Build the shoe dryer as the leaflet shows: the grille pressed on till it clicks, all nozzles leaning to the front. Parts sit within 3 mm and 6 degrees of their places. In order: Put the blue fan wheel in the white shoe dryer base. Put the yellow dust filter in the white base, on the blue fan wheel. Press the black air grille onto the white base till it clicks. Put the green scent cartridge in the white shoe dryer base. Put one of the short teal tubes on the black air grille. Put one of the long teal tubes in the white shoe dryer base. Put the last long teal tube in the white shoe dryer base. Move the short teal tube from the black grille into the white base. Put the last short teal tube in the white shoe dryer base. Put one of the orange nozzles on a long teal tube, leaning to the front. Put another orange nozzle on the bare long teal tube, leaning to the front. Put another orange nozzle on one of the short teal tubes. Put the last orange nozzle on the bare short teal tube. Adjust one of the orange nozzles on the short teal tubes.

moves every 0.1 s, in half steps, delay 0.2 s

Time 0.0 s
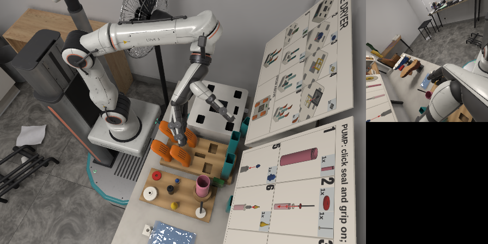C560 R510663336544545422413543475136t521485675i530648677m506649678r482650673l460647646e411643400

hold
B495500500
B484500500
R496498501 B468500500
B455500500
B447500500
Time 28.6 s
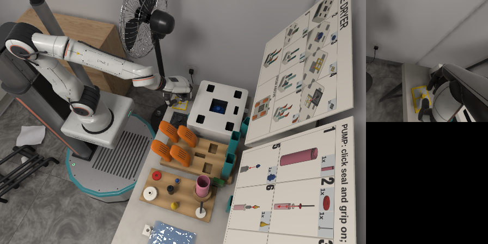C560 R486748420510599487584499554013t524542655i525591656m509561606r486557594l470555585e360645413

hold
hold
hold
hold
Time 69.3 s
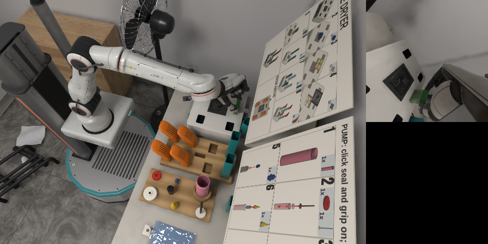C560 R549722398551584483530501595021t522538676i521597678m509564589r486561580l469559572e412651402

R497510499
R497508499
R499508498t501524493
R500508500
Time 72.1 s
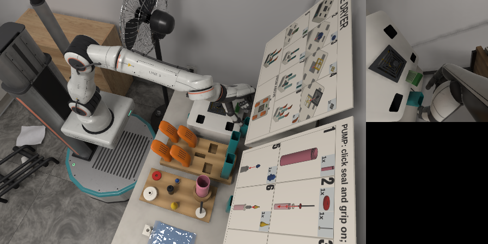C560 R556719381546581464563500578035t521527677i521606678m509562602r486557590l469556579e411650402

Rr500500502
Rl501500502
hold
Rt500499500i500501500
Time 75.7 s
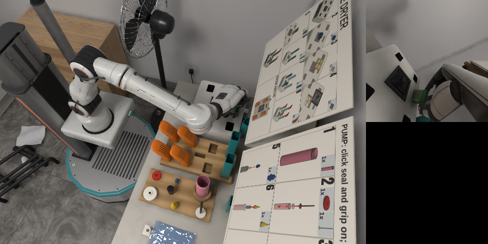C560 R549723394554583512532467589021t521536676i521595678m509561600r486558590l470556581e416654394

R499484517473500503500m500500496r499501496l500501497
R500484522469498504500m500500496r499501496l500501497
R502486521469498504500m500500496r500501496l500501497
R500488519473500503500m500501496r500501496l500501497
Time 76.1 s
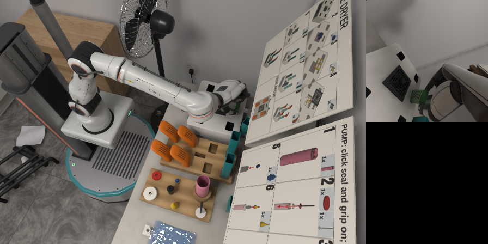C560 R549721396552585499532481593021t521536676i521595678m509562594r486558585l470558576e414652397

R498492516479500502500
R498492508488500501500m500502498r499502498
hold
hold
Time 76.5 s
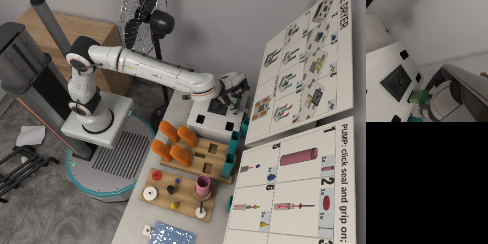C560 R549719398551585485532498595021t521536676i521595678m510563590r486559581l469559573e412651402

hold
hold
R500502500497500502500
R503504501493500504500
R501508502
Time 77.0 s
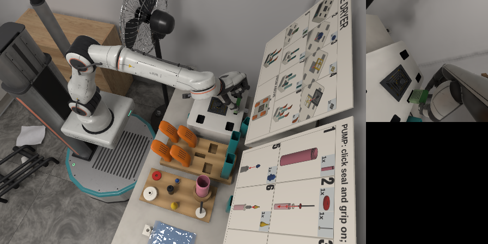C560 R549719398550585483532500595022t521536676i521595678m510564589r486560580l469559573e412650402

R498508501497500499500
R497508499
R497508499
R497510499
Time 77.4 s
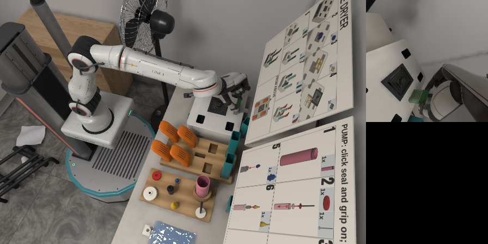C560 R550721398549585480531504595022t521536676i521595678m510564589r486560580l469559573e413651403

R497510499
R497508499
R499508498
R500510500
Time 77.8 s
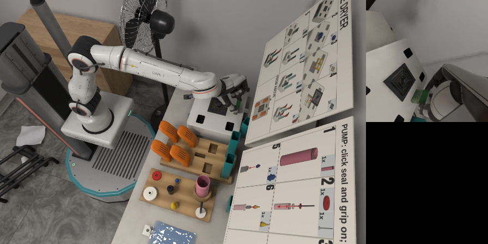C560 R549723398549585480531504595022t521536676i521595678m510564589r486560580l469559573e413651403

R498510501
R497510499
R497508499
R497510499
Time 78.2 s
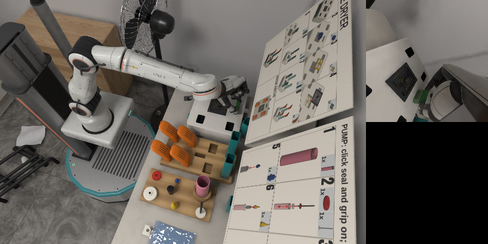C560 R550726399549585480532504595022t521536676i521595678m510564589r486560580l469559573e413651403

R497508499
R499508498t501525493r500501499
R499510498
R498512501
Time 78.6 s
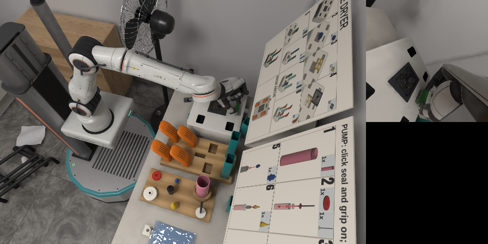C560 R549728398549585480531504595022t521536676i521595678m510564589r486560580l469559573e413651402

R498508501
hold
hold
R499500498t500514497i502486497
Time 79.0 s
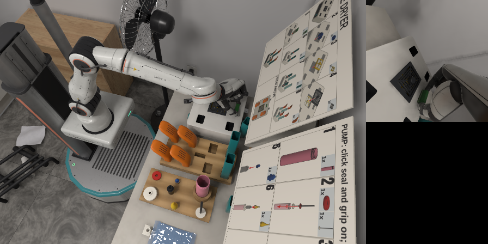C560 R549730399549585480532504595022t521536676i521595678m510564589r486561580l469559573e414651402

R499498498t500501500i500499500
Rt500499500i500501500
Rt500499500i500501500
Rt500498500i500501500
R497494499t500498500i500502500
R494484502t500492500i500509500m500499505r500498503l501498503
R489474502t500493500i500508500m500498510r500497509l500499505
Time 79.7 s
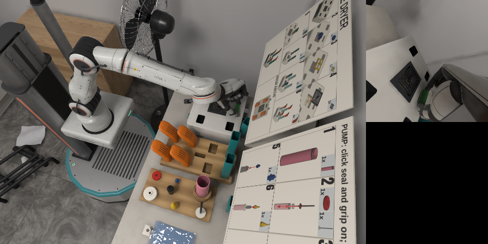C560 R550730398549585480531504595026t521534677i521598678m510564589r486561580l469559573e414652402

R487460499501504497500t501496500m500497511r500499507l501496506
R490450492501508497500i501500500m499500509r500499504l501498507
R499448477501518497500m499500506r500500503l501499506
R511456462499526496500r500500503
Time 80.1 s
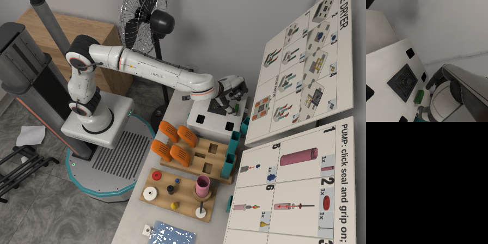C560 R548725399550584480533504594035t521527677i521606678m510561599r486558587l469557578e411650403

R519472452500530493500m500500502r500500503l500500502
R524488449500530493500r500500503l500500501
R524502449500526493500
R522512457498522494500r500499502l501500501
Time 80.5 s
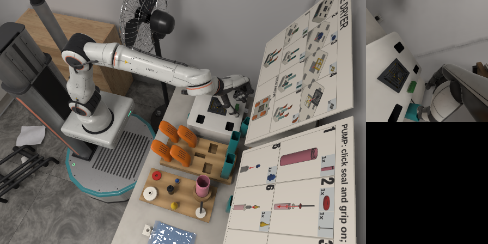C560 R551716390548583471551501586035t521527677i522606678m509561605r486558591l469555584e408649403

R516516470497516495500
R511516481498508497500
R505512489498504497500
R501508494
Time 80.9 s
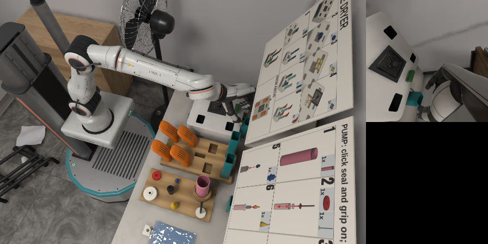C560 R556719381545581464563500578035t521527677i522606678m509562605r486557593l470555585e411650402

hold
hold
hold
R500506500
R501512497
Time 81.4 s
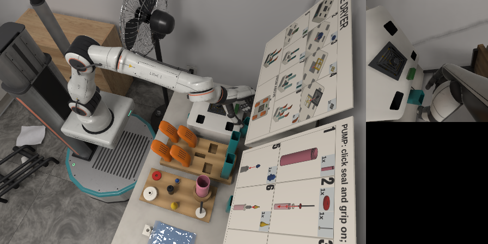C560 R556721380546581463564500577035t521527677i522606678m509562605r486557593l470555585e411650402

R502520496
R502524496
R502522496
R502516496
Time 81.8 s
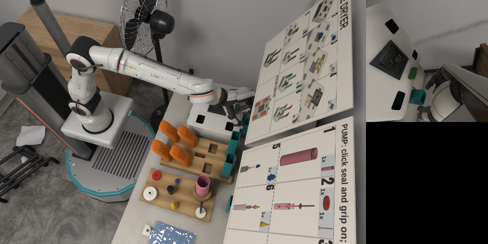C560 R557723379546581462564500577035t521527677i522606678m509562605r486557593l470555585e412651402

R501510497
R499506498
hold
R497500499
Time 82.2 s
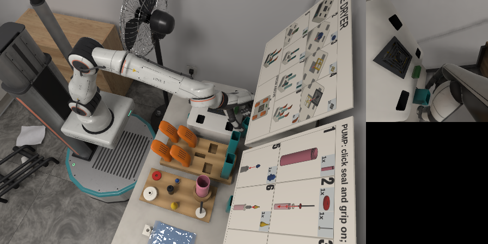C560 R558728379546581462564500577035t521527677i522606678m509562605r486557593l470555585e414652401

hold
hold
Rt500503500i500496500
Rt500505500i500494500
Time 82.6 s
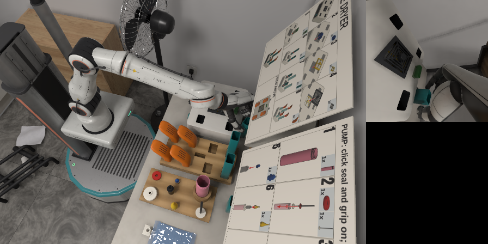C560 R558728379546580462564500577035t521527677i522606678m509562605r486557593l470555585e414652401

Rt500505500
Rt500504500i500494500
Rt499504500i499494500
Rt500504500i499494500
Rt500504500i500494500
